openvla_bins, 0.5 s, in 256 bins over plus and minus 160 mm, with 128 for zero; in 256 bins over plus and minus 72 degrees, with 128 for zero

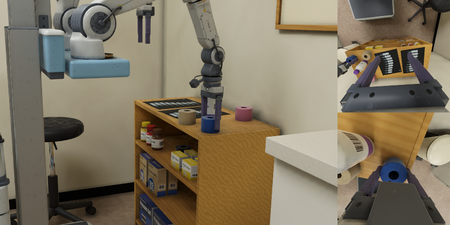R 149 41 1499, -1 98 21, 51 19 -84, 67. L -102 -297 1721, -1 98 21, -39 -20 90, 80. Camera 580, 1 -98 -21

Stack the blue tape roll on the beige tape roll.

95 86 136 128 130 128 182 128 128 128 128 128 128 255
